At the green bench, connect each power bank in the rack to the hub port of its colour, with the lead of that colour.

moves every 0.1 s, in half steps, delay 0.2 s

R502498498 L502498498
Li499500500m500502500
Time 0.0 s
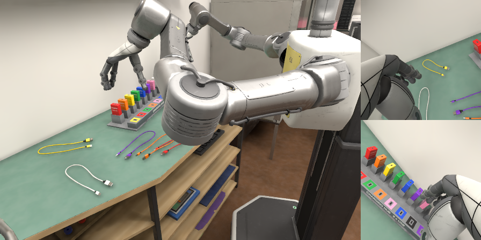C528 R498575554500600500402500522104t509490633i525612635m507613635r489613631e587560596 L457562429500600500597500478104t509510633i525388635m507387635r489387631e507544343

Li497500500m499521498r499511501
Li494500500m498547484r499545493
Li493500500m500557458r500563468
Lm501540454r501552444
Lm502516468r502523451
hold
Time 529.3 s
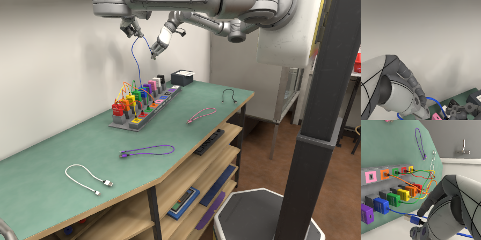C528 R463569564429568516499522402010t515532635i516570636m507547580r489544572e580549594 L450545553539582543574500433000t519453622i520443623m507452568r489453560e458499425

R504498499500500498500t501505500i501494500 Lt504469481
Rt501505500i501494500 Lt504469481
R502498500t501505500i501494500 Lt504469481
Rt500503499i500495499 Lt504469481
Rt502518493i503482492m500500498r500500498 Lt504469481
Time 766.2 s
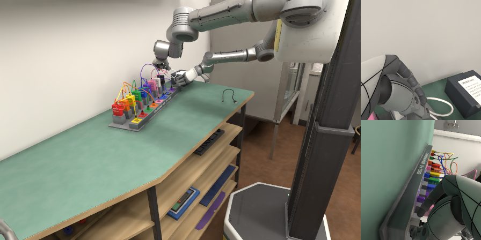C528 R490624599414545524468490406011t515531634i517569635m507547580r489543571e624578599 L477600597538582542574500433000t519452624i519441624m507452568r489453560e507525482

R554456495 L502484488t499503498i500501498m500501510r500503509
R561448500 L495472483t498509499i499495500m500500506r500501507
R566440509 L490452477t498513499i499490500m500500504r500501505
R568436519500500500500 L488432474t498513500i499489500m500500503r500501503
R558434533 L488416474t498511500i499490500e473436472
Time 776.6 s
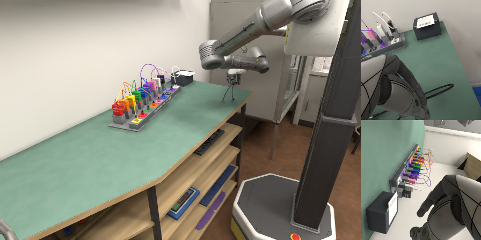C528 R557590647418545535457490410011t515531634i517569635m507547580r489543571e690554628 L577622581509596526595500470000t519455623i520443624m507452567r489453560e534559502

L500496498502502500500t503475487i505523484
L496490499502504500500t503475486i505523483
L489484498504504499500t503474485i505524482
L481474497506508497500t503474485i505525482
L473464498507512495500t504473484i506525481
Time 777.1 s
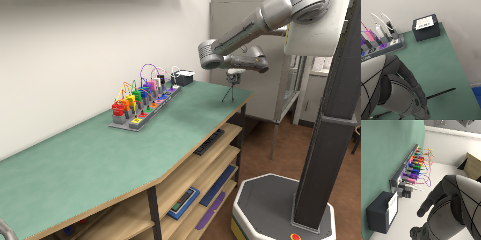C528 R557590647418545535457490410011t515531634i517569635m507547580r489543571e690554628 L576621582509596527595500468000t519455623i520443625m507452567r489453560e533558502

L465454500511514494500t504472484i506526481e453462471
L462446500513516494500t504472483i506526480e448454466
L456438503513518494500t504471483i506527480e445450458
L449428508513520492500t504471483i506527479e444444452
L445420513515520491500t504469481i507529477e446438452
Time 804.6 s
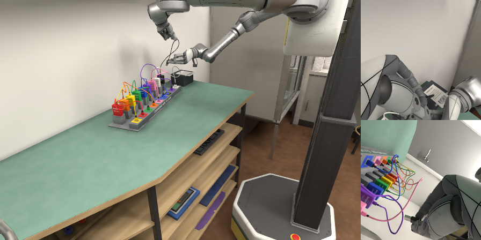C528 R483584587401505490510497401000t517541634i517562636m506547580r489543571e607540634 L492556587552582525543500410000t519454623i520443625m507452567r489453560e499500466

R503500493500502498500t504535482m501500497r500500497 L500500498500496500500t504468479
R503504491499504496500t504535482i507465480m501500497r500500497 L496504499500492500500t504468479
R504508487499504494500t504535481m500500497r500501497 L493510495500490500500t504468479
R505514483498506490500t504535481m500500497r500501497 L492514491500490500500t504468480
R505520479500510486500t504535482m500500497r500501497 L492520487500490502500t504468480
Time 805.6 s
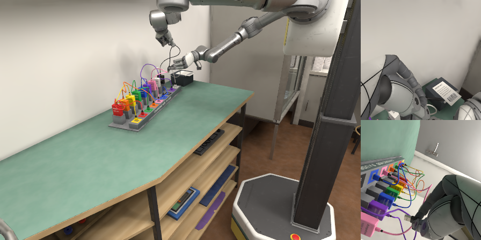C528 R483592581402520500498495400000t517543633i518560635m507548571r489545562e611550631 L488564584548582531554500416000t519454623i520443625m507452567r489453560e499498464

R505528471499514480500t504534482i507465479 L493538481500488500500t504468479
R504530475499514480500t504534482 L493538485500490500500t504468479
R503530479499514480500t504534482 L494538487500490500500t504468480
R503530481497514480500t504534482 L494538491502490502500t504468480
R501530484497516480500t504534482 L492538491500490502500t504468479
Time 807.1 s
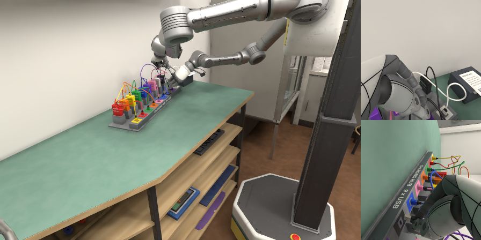C528 R482618571431566528462500407000t517544633i518560635m507549568r489546560e610582600 L479592579539582542574500432000t519454623i520443625m507452567r489453560e499523458

R492500503t504534482 L494498503t504468479
R496498501t504534482 L498498500t504468479
Rt504534482 Lt504468479
Rt504534482 Lt504468479
Rt504534482 Lt504468479
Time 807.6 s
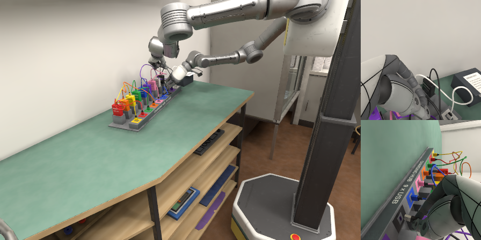C528 R478619572432568528462500408000t517544633i518560635m507549568r489546560e606580600 L475593580539582542574500432000t519454623i520443625m507452567r489453560e500520462

Rt504534482 Lt504468479
Rt504534482 Lt504468479
R504498499t504534482 Lt504468479
R504498501t504534482 L506498499t504468479
Rt504534482 Lt504468479
Rt504534482 Lt504468479
R502498500t504534482 Lt504468479
Rt504534482i507464479 Lt504468479
R504500499496500499500t504534482 L506500499t504468479
R506506501489498498500t504534482 L510506500t504468479
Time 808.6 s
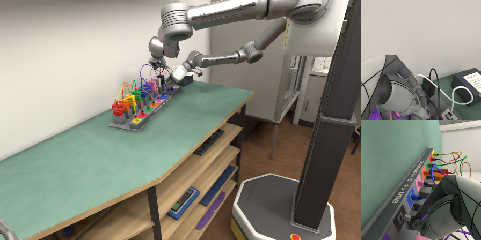C528 R479619572432568528462500408000t517544633i518560635m507549568r489546560e606580600 L475593580539582542574500433000t519454623i520443625m507452567r489453560e500521462

R507508503486498500500t504534483 L510510500t504468479
R503506504t504534483 L504508501t504468479
R498504502t504534483 L498504502t504468479
R494500501t504534482 L496502501t504468479
R494500501t504534482 L496500501t504468479
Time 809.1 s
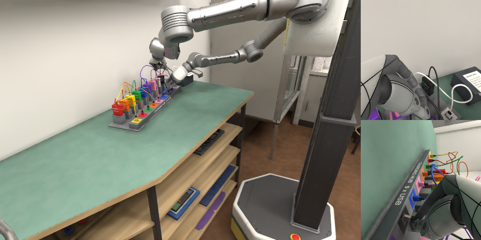C528 R479621573432570523462493408000t517543633i518560635m507549568r489546560e607579602 L476595581539582542574500433000t519454623i520443625m507452567r489453560e500523462

R494500503t504534482 L496500503t504468479
R496500503t504534482 L498500502t504468479
R500500500501500506500t504534482 Lt504468479
R504500497504498513500t504534482 Lt504468479
R508502497508498521500t504534482 L508500497t504468479
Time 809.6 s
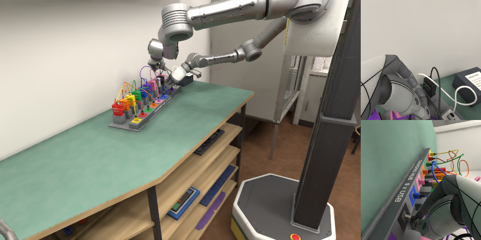C528 R477621574432570523463493408000t517543633i518560635m507549568r489546560e605578602 L473595581539582542574500432000t519454623i520443625m507452567r489453560e500521465

R512506496510496527500t504534482 L511502494t504468479
R512508496510494525500t504534482 L511502494t504468479
R510508496507494519500t504534482 L512504496t504468479
R508510499504498513500t504534482 L510508498t504468479
R506510499503500508500t504534482 L508506499t504468479
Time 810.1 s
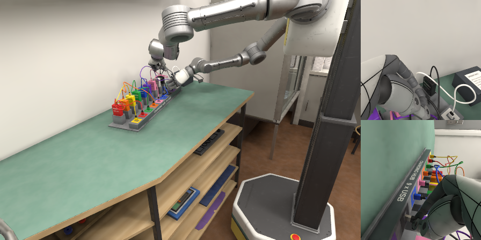C528 R478622573420554524467493406000t517544633i518560635m507549568r489546560e611583600 L474596581539582542574500433000t519454623i520443625m507452567r489453560e500523463

R504508497503502504500t504534482 L506502499t504468479
Rt504534482 Lt504468479
Rt504534482 Lt504468479
Rt504534482 Lt504468479
Rt504534482 Lt504468479
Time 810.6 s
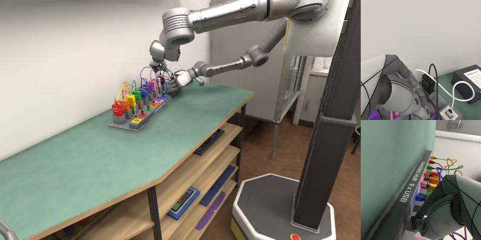C528 R479623573416548525468493406000t517543633i518560635m507549568r489546560e614585598 L476597581539582542574500433000t519454623i520443625m507452567r489453560e500524463

Rt504534482 Lt504468479
R502504500500498498500t504534482 Lt504468479
R500508502497496496500t504534482 L502500498t504468479
R500510502t504534482 L502502500t504468479
R502512502498498498500t504533483 L504504499t504468479
R500516502498498498500t504533483 L502504500t504468479
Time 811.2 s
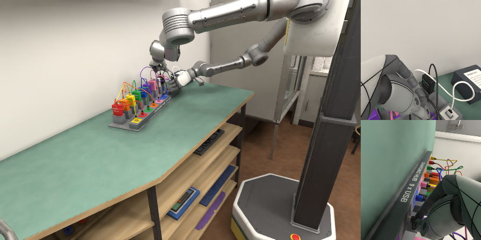C528 R479623573416548524469493405000t517544633i518560635m507549568r489546560e613584600 L476597580539582542574500433000t519454623i520443625m507452567r489453560e500524463

R500518502497498496500t504533483 L500504500t504468479
R503520504497498496500t504533483 L502504500t504468479
R501522504t504533483 Lt504468479
R500524502497500496500t504535481i507465479 L500504500t504468479
R500526502t504535481 Lt504468479
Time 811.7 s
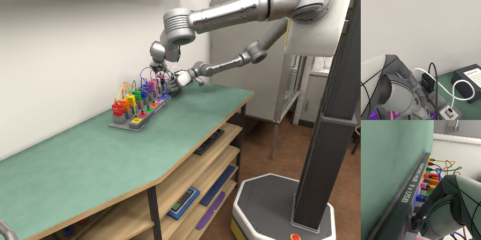C528 R479624573415549521471491405000t517544633i518560635m507549568r489546560e612581603 L476598581539582542574500432000t519454623i520443625m507452567r489453560e501525464

Rt504535481 Lt504468479
Rt504534482 Lt504468479
Rt504534482 Lt504468479
Rt504534482 Lt504468479
Rt504534482 Lt504468479
Rt504534482 Lt504468479
Rt504534482 L500502500t504468479
Rt504534482 L496502501t504468479
Rt504534482 Lt504468479
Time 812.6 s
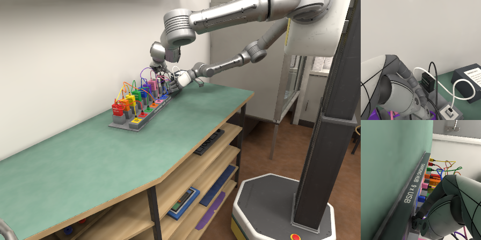C528 R479625573415549521471490405000t518544633i518561635m507549568r489546560e611581603 L476599581539582542574500433000t519454623i520443625m507452567r489453560e501526464

Rt504534482 Lt504468479
Rt504534482 Lt504468479
Rt504534482 Lt504468479
Rt504534482 Lt504468479
R500512500502500498500t504534482 Lt504468479
R500506500504502497500t503526487i505472486 Lt504468479
R500502500t501509497i502490497 Lt504468479
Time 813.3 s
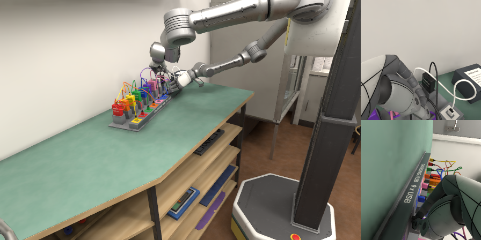C528 R479625573415549521471490405000t518544633i518561635m507549568r489546560e611581603 L475599581539582542574500433000t519454623i520443625m507452567r489453560e501525465

R500500498t500499500i499500500 Lt504468479
R500498500502500500500 Lt504468479
Rt500499500i500500499 Lt504468479
Ri500500499 Lt504468479
Rt500498500i500502500 L504498497t504468479
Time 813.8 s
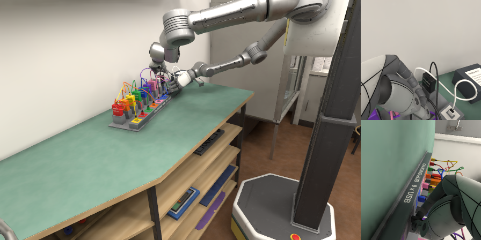C528 R479625573416549522470493405000t517542633i517563636m507549568r489546560e612582602 L475599581539582542574500433000t519454623i520443625m507452567r489453560e501525464

Rt498492500i499507500m500499503r500499503 Lt504468479
Rt498490501i499509500m500499504r500499506 Lt504468479
Ri499505500m500499508r500499506 Lt504468479
Ri500501500m500499504r500499506 Lt504468479
Rt500499500i500498500m500500502r500499505 Lt504468479
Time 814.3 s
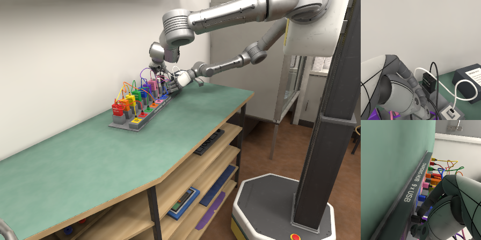C528 R479624573416549523470493405007t516535634i517569635m507548570r489545563e612582602 L475599581539582542574500433000t519454623i520443625m507452567r489453560e501525464

Rm500500502r500499504 Lt504468479
Lt504468479
Lt504468479
Rm499500502 Lt504468479
Rm499500502 Lt504468479
Rm500500502 Lt504468479
Rm500500502 Lt504468479
Rm500500502 L506498497t504468479
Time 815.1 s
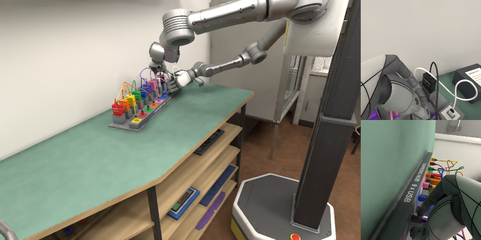C528 R479625573416549523470493405010t515532634i516570635m507547577r489544571e612582602 L475599581539582542574500433000t519454623i520443625m507452567r489453560e501525464

L508498497t504468479
R502498498 Lt504468479
L506498499t504468479
Lt504468479
Lt504468479
R506498497 Lt504468479
R511494494 Lt504468479
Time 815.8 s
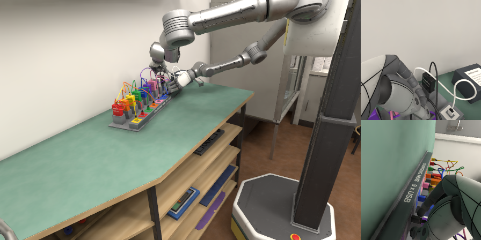C528 R479625573416549523470493405010t515532634i516570635m507547580r489544571e612582602 L475599581539582542574500433000t519454623i520443625m507452567r489453560e501526463

R522490488 L508500497498500502500t504468479
R536484482 L514500498495500505500t504468479
R549480480 L522502496491500508500t504468479
R562474480e555528487 L528502497486500512500t504468479
R572470480 L528502497484500515500t504468479
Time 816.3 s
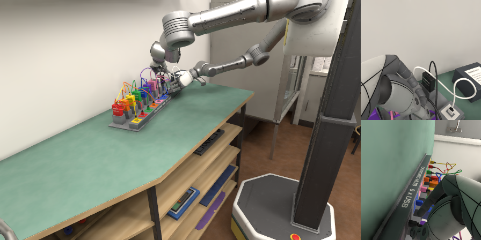C528 R483623571416549523470493405010t515532634i516570635m507547580r489544571e617585601 L476600581538583541574500433000t519454623i520443625m507452567r489453560e501527463

R579466485 L526502500488500512500t504468479
R580462495 L518500499491500510500t504471482i507528478m500500501
R575458514 Lt500489493i502512491m500500502r500502504
R566452534 L504496497t500494496i501507495m500500506r500501507
R559448549 L499488496t499505499i499497499m499501511r500502509
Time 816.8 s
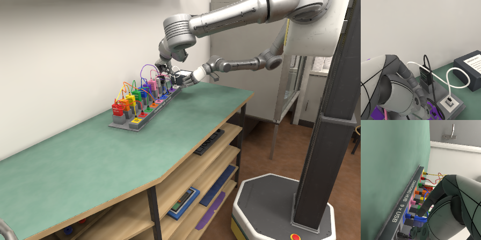C528 R503614567416549523470493405010t515532634i516570635m507547580r489544571e636591600 L482601580528591531574500433000t519454623i520443625m507452567r489453560e501529463

R552446560 L495478493t499508500i499492500r500502507e494472501
R546450568 L492466487t498513500i498487500e491462495
R540456572 L491462485t498512500i498488500m500500502e492468491
R531464576 L494468489t499510500i499490500m500500501
R522474571e522438557 L494478491t499509500i499491500m500500501
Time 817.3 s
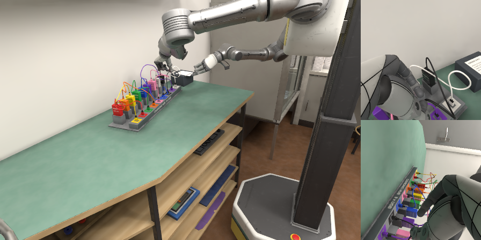C528 R519601581416549523470493405010t515532634i516570635m507547580r489544571e652582615 L480596579527591531574500433003t517463622i519435624m506453579r489457571e500524462

R513484553e512454539 L499490494t499510500i499490500
R507488531e504468526 Lt498511502i499490502
R504492512e498484512 L502498498t498509504i499490505
Re496496503
hold
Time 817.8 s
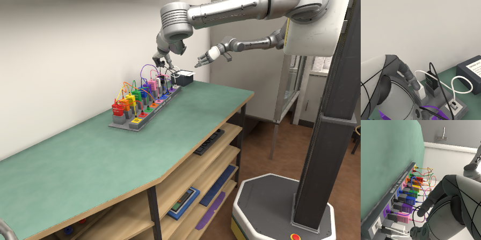C528 R524595597416549522470492405010t515532634i516570635m507547580r489544571e658567629 L479592577527591531574500433027t515479623i517419624m506453580r489457571e499520460

Lt500501501
Lt500501501
hold
R499500496 L499498496t500501500
hold
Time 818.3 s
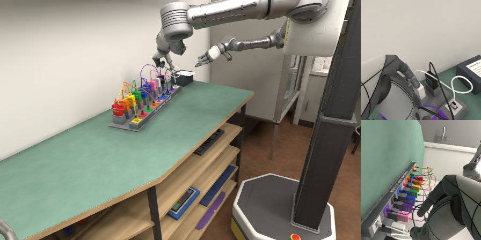C528 R524595598416549523470493405010t515532634i516570635m507547580r489544571e658567629 L479592577527591531574500433036t513485627i516412629m506453580r489457571e499520460

hold
hold
L499490496
L499482494
L496470490
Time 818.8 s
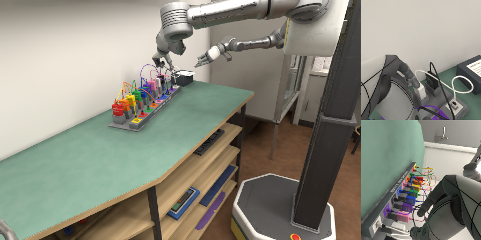C528 R524595598416549523470493405010t515532634i516570635m507547580r489544571e658567629 L479592577528591531574500433037t513486627i516412629m506453580r489457571e499520460

L494458487
L499452482
L510450474498500500500
L529454467498496500500
L546458460498494500500e497476460
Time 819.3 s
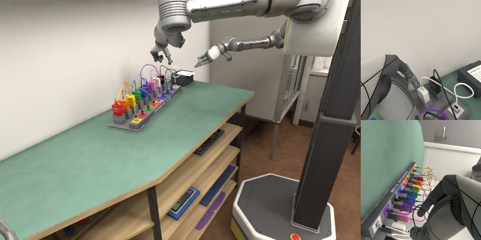C528 R524595598416549522470493405010t515532634i516570635m507547580r489544571e658567629 L478582574527591531574500433037t513486627i516412629m506453580r489457571e498514457

L563466451498494500500
L576472447498494500500
L580476444498494500500
L577482441498492500500e504496453
L568492432498490500500
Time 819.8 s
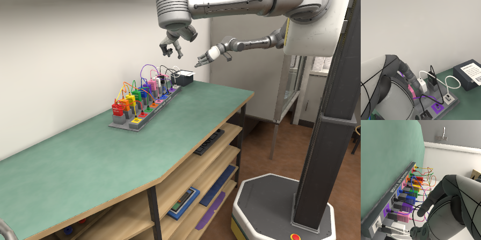C528 R524595597416549522470493405010t515532634i516570635m507547580r489544571e658567629 L493572562524592531578501438037t513486627i516412629m506453580r489457571e498509443

L555504426496488501500
L541514418496488501500
L530524412496488501500
L523526417496488501500e517508441
L519524428496488501500e516508449
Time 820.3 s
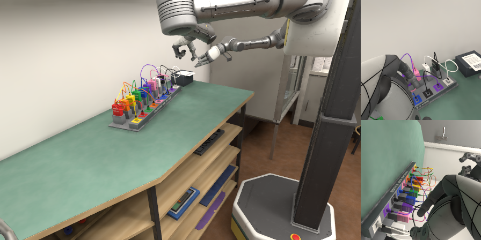C528 R524595597416549522470493405010t515532634i516570635m507547580r489544571e658567629 L507571545519593532584501446037t513486627i516412629m506453580r489457571e500511428

L514518449496492499500
L509512468498496498500
L504506485498498500500
hold
hold
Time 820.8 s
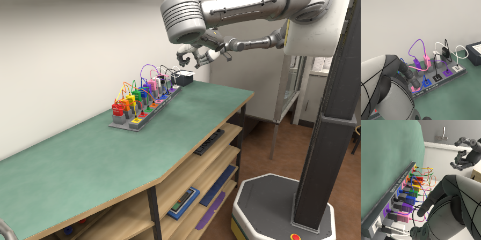C528 R524595597416549523470493405010t515532634i516570635m507547580r489544571e658567629 L511577528516594531589500454037t513486627i516412629m506453580r489457571e504514415

L502498498
hold
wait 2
R504496499
hold
hold
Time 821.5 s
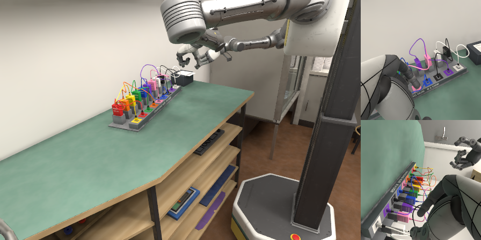C528 R524595597416549523470493405010t515532634i516570635m507547580r489544571e658567629 L511577527516594530589500454037t513486627i516412629m506453580r489457571e504514415

hold
Rt500496500i500504500
Rt499493500i500507500
Rt499490500i500510500
Rt498489500i499511500
Rt498489500i499511500
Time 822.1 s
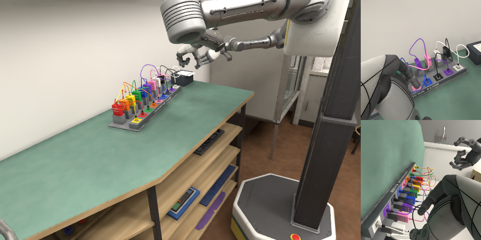C528 R524594597416549523470493405018t515527634i517575635m507547580r489544571e658567629 L511577527516594530589500454037t513486627i516412629m506453580r489457571e504514415

Rt499491500i500508500
hold
hold
hold
hold
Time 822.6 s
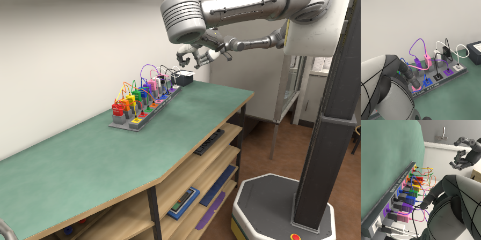C528 R524594597416549523470493405038t512513634i516588635m507547580r489544571e658567629 L511577527516594530589500454037t513486627i516412629m506453580r489457571e504514415

hold
hold
hold
hold
hold
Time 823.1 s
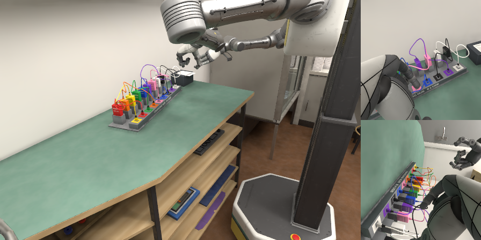C528 R524594597416549523470493405038t512513634i516588635m507547580r489544571e658567629 L511577527516594530589500454037t513486627i516412629m506453580r489457571e504514415

hold
hold
hold
hold
hold
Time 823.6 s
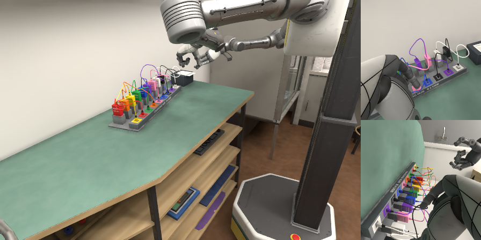C528 R524594597416549523470493405038t512513634i516588635m507547580r489544571e658567629 L511577527516594530589500454037t513486627i516412629m506453580r489457571e504514415

done
